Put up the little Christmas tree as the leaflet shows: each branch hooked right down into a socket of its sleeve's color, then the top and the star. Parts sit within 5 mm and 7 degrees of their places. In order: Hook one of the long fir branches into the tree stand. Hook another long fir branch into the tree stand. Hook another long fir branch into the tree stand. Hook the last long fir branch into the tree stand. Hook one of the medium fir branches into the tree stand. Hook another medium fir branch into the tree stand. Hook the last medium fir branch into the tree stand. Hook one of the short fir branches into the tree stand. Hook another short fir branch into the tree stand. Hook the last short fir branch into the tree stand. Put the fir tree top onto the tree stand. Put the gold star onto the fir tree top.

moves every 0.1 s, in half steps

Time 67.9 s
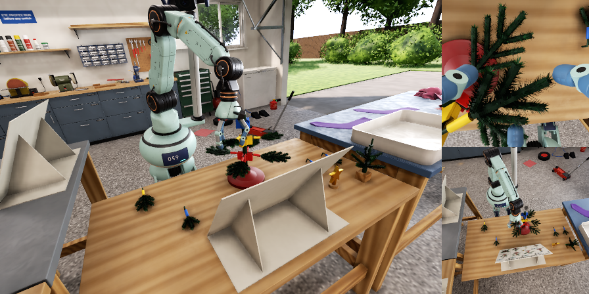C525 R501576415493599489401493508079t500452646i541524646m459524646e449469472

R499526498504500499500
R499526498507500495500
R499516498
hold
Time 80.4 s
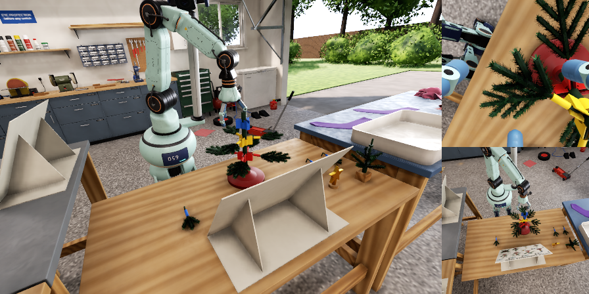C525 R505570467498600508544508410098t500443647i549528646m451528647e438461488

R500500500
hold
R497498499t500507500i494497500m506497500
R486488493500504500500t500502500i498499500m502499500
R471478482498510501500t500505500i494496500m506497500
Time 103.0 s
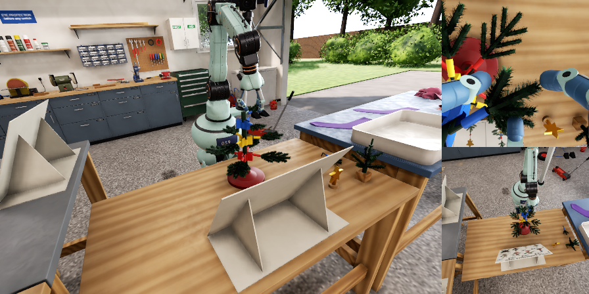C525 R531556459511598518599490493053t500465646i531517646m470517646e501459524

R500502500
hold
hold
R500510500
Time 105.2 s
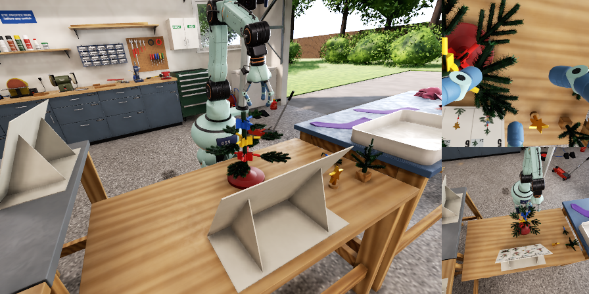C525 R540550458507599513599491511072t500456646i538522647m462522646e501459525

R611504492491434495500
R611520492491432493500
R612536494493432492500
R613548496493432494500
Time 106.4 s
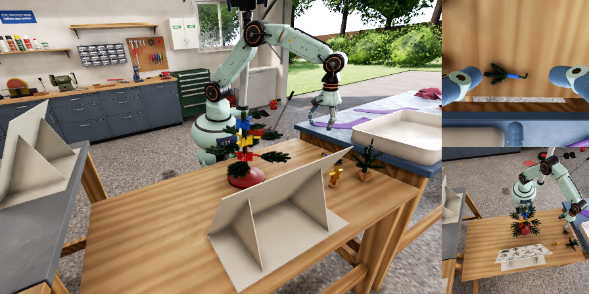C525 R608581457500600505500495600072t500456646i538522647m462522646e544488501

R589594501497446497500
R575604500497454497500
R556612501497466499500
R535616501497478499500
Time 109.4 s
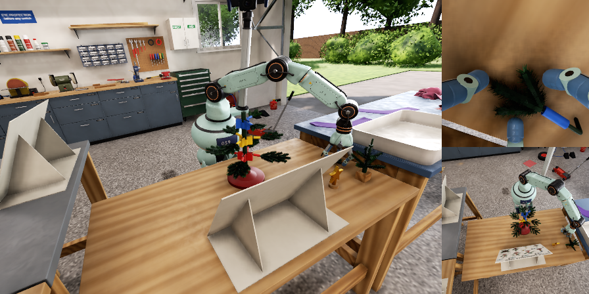C525 R630629458499600502455498589056t500465646i532518647m469518647e565523495

Rt500503499i494497498m506497498
Rt500507498i490494497m510494497
Ri489494497m511494497
hold
hold
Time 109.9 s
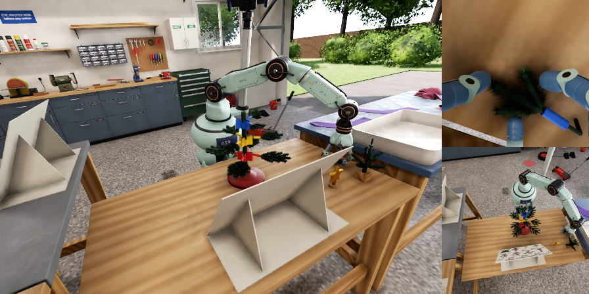C525 R630630458499600502455498589054t500465646i530517646m470517646e565523495

R500472500
R500438500
R498404501
R494386502
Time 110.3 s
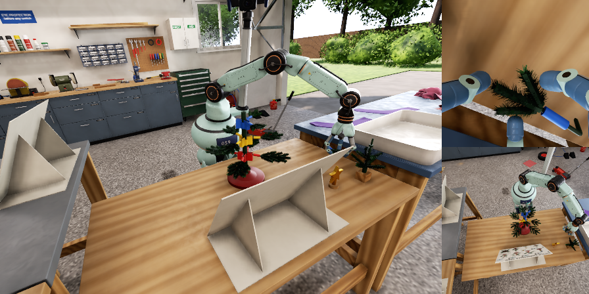C525 R630618458499600502455498589054t500465646i530517646m470517646e563516496

R478378500501508502500
R459384499501516502500
R436396496500524504500
R417406497500532506500
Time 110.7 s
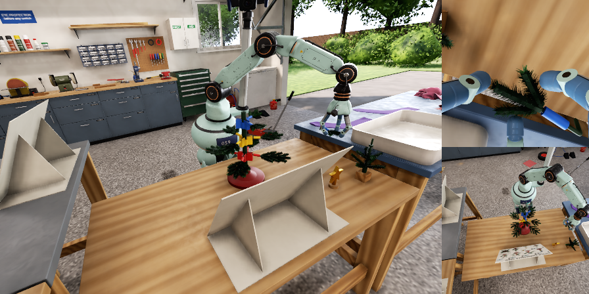C525 R619590458498600501468498595054t500465646i530517646m470517646e553497500

R404418498500536506500
R397424496499540507500
R395428495499542507500
R393432496499542507500
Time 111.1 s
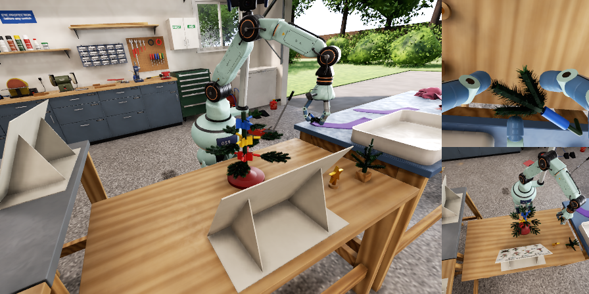C525 R597573457496600501498499600054t500465646i530517646m470517646e537480504

R388436495499542507500
R386438496499542507500
R386442496499544509500
R386444496497546510500
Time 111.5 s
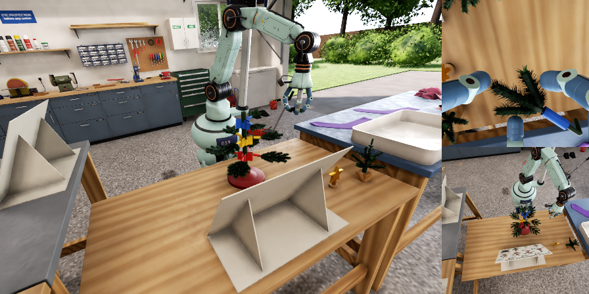C525 R575561456492600501525501597054t500465646i530517646m470517646e520468511

R384446495497546508500
R383450493495546509500
R381456494495546509500
R381458494495546509500
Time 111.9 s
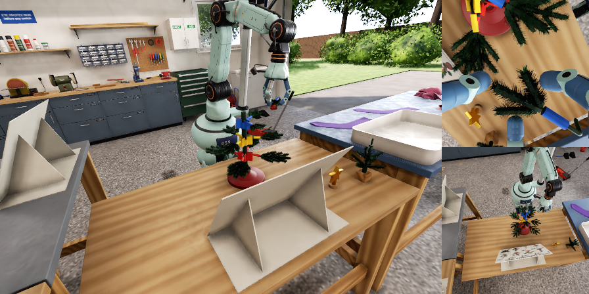C525 R549550454489599501557506582054t500465646i530517646m470517646e507461520

R379462493495548509500
R376468492493548509500
R374476488493550509500
R373484484493554509500
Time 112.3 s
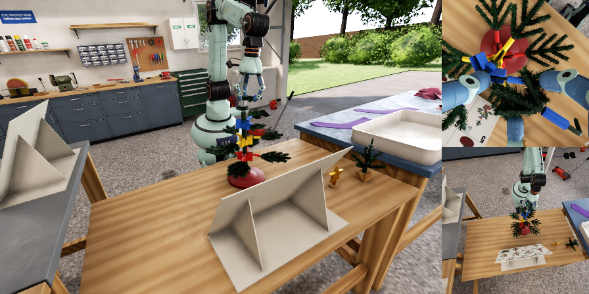C525 R522543452484599501582512556054t500465646i530517646m470517646e499458529

R375498479491554510500
R376512475489556509500
R384526469487556510500
R399536468489554509500
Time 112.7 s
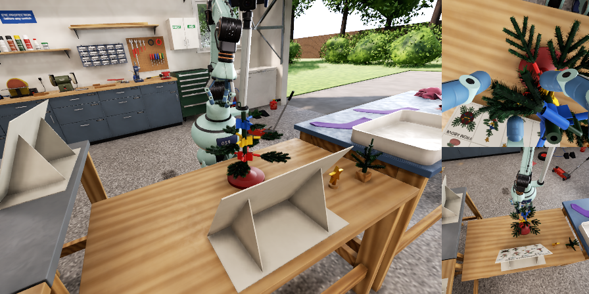C525 R493546446480598501597520512054t500465646i530517646m470517646e499458529

R437540472490542508500
R476534477492528507500
R496520489495516504500
hold
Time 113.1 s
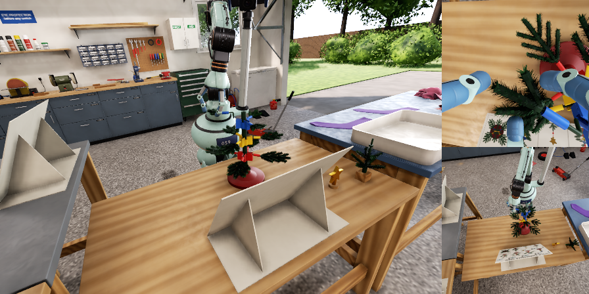C525 R488552442477597501597523493054t500465646i530517646m470517646e499460523

hold
hold
R506502500
R514502498
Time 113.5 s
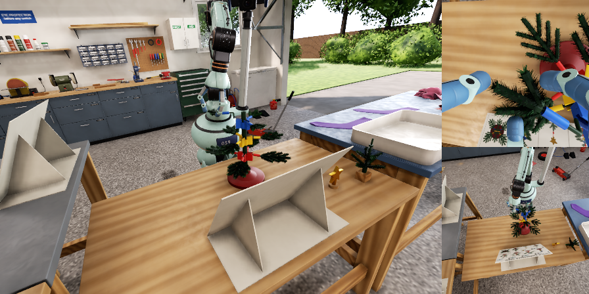C525 R488552442477597500597523493054t500465646i530517646m470517646e499460523

R518504497
R519506499
R516508498
R512510497
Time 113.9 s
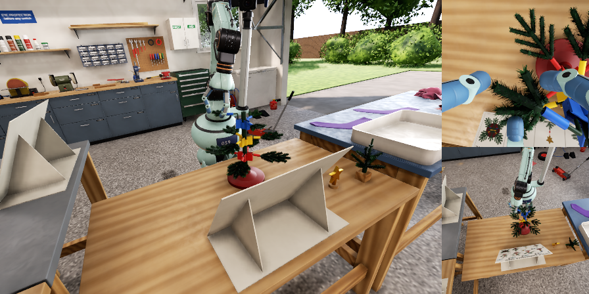C525 R492553442476597500597524493054t500465646i530517646m470517646e500460522

R506512500
R501512502
R500512500
R500512500
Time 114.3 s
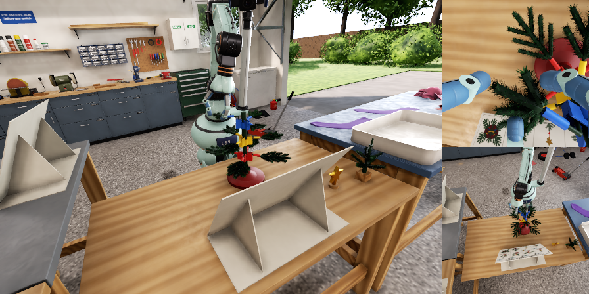C525 R493556442476597500597523493054t500465646i530517646m470517646e500460521

hold
hold
hold
R500512500
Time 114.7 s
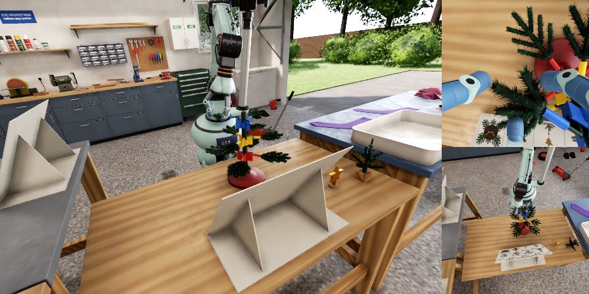C525 R493557442477597500597523493054t500465646i530517646m470517646e500460521

R500524500
R499526498501500497500
R497522499500500494500
R497514499
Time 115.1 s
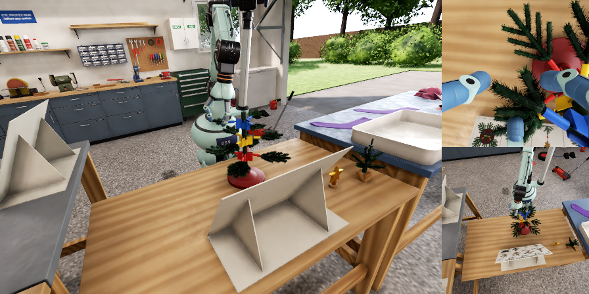C525 R493562441479598500598521493054t500465646i530517646m470517646e500461519

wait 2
R500504500t500505499i492496498m507496499
Rt500502500i497499500m502499500
Rt500499500i501501500m499501500
R498498501t500497500i503502500m497502500
R498480501t500495500i504503500m496503500
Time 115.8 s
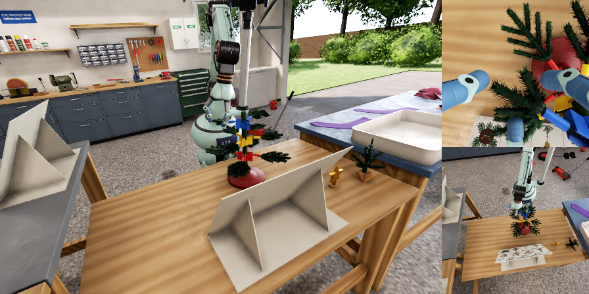C525 R493562441480598500598520493057t500463646i532518646m468518646e500461519

R500458500t500492500i508504500m493504500
R502448499t500494500i506503500
R502452499
R500474500
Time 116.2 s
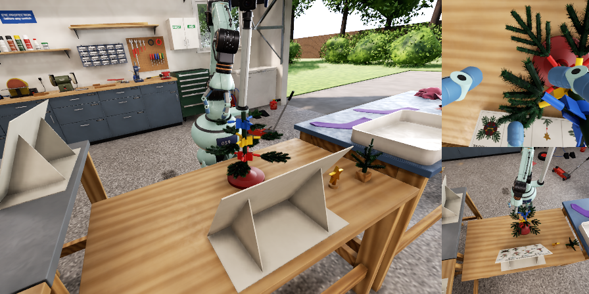C525 R493553441479598500598521493071t500456646i538522646m463522646e499460522

R500492500
hold
R500500500
R500496500t500506500i495497500m505497500
R502480499t500512500i490494500m510494500
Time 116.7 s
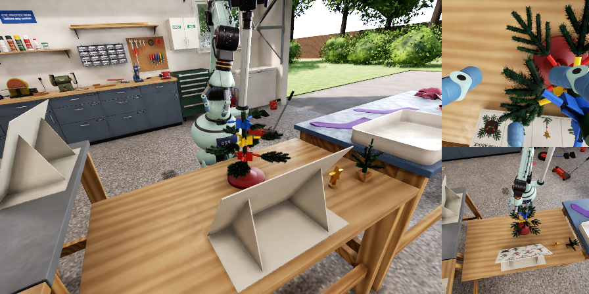C525 R493551441479598500598521493072t500456646i538522646m462522646e499460523

R510462498499502498500t500512500i490494500m510494500
R544460497496508495500t500504500i497498500m503498500
R579470494493516494500t500504499i495497499m505497499
R608482489491522493500t500503500i496498500m504498500
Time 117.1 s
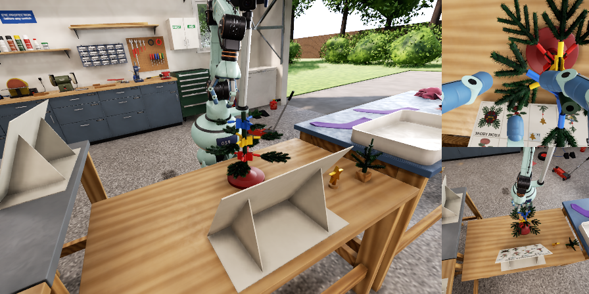C525 R502543441482598499597518486052t500467646i530517646m470517646e500459525

R620492488489524489500t500503499i496498499m504498499
R627500488490524487500t500506498i493496498m507496498
R627506488490524487500t500501500i499500500m501499500
R626514486490526487500t500503499i496498499m504497499
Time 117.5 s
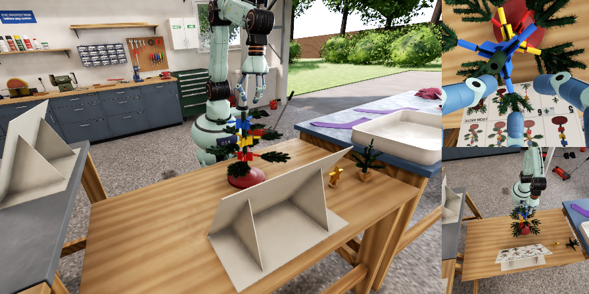C525 R529543438489599493594509467039t500472645i524514645m476514645e503461521

R625518484490526487500t500498501i501501501m499500501
R624522482492524486500t500503500i496497499m504498499
R624526482491524484500t500498502i503501502m497502502
R624528480491524484500t500498501
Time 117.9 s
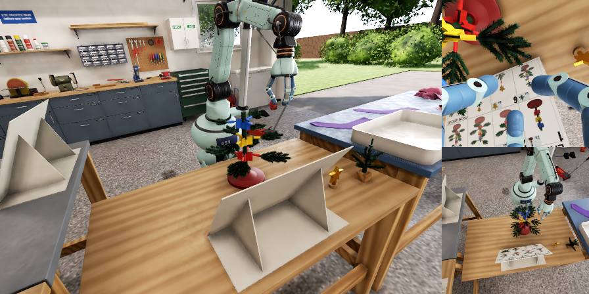C525 R557547435496599488586497450037t500473646i523513645m477513645e511465513

R624528480491524484500
R622530481493524483500
R622530481493524483500
R624532480493524483500
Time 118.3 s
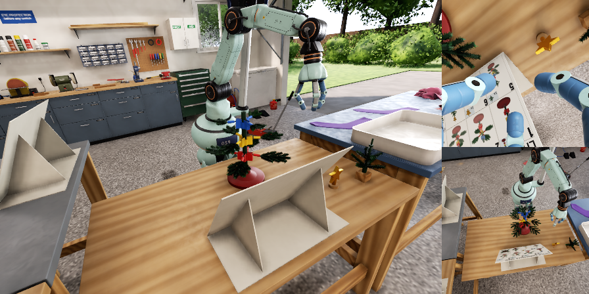C525 R584553431504599483575486435044t500470647i526514647m474515647e524473505

R622534481495524483500
R621536479495524483500
R621538479495524483500
R621540479495524483500
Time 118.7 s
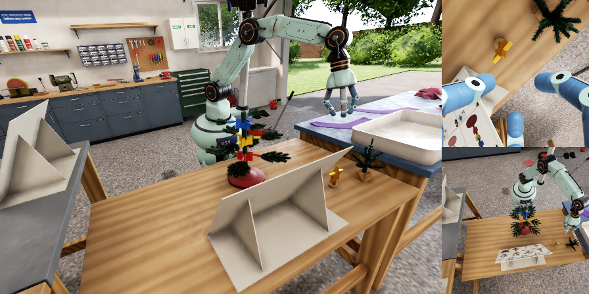C525 R611560428512597479559476423044t500470647i526514647m474515647e539485498

R617544479496522484500
R609560482496520484500
R597572483496518484500
R562572488498512490500
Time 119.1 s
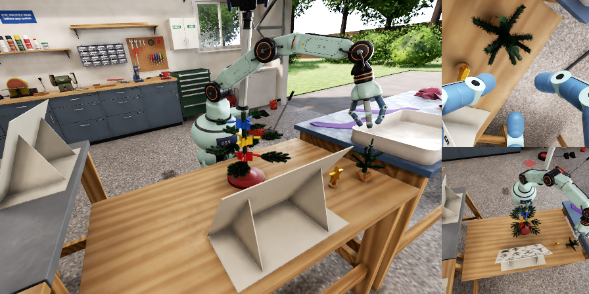C525 R635572425519595475544469416044t500470647i526514647m474515647e554505493

R530562494498506494500
R511536496
R503514497
R499502498
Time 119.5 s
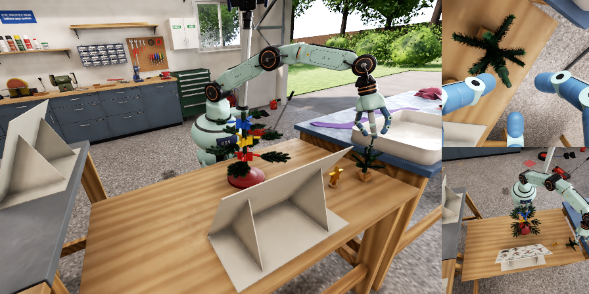C525 R639581424520594474541467415044t500470647i526514647m474515647e557511492

hold
R500502500
R499520498
R499540498
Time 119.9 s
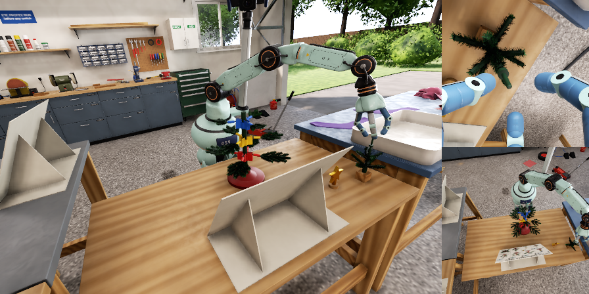C525 R639581424521594473541467415044t500470647i526514647m474515647e557511492

R499548498
R501548497
R500546500
R500540500
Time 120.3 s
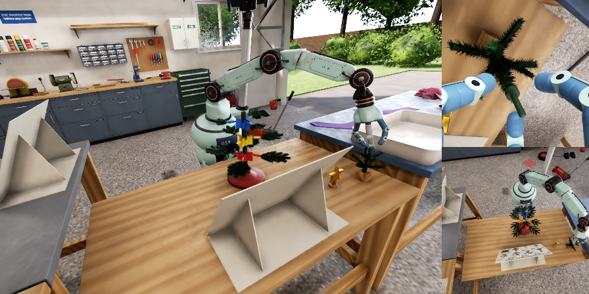C525 R639592423520594474541467415044t500470647i526514647m474515647e558515491

R500522500
R500508500
hold
hold
Rt500505500i495497500m505497500
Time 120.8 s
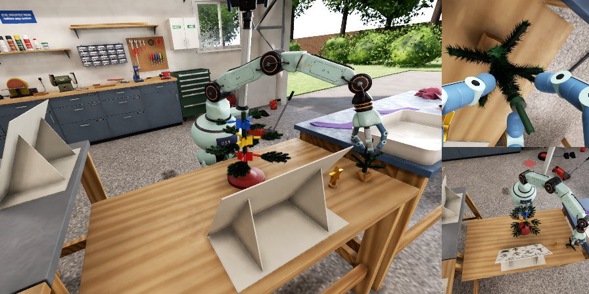C525 R639596423520594473541467415044t500470647i526514647m474515647e558516491

hold
Rt500505500i495497500m505497500
Rt500505500i494497499m505497499
Rt500505500i495497499m505497499
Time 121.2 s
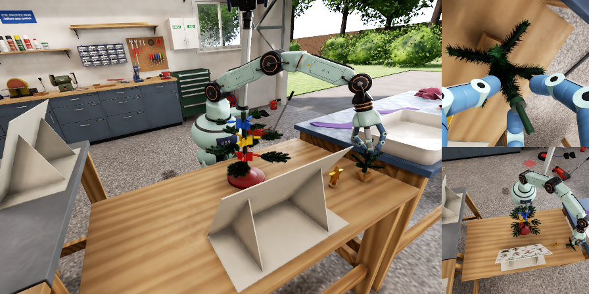C525 R639596423520594473541467415032t500476647i521511647m479512647e558516491

Rt500505500i495498500m505497500
Rt500505500i496498500m504498500
Rt500505500i496498500m504498500
Rt500505500i495497500m505497500
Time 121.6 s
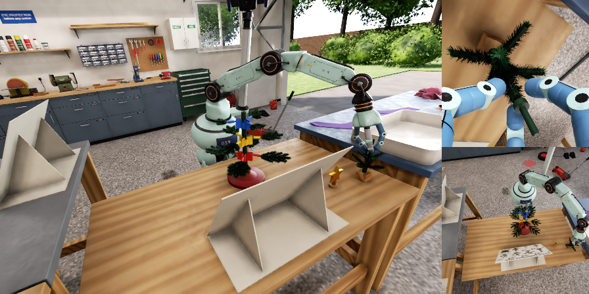C525 R639596423520594473541467415022t500481647i516509647m483510647e558516491

Rt500503498i495497497m505497497
Rt500509495i487492492m513492492
Rt500515491i480488486m520488486
Rt500517491i479488487m521488487
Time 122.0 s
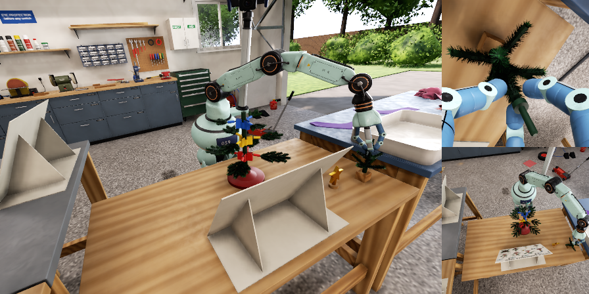C525 R639596423520594474541467415018t500483646i514508646m485508646e558516491

hold
Ri480489488m520489488
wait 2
R500472500
R498442501
R494418502
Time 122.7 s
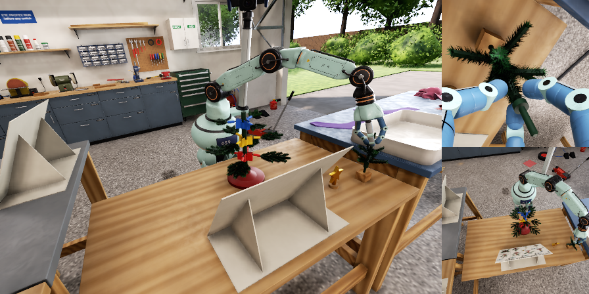C525 R639588423521594473541467415018t500483646i514508646m485508646e558513491

R484404502
R455404507
R426414510
R406422514
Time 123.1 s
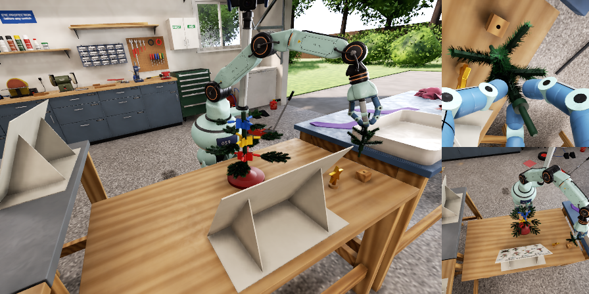C525 R627568425521594473541467415018t500483646i514508646m485508646e549497495

R396430516
R396436516
R395438517
R393442517
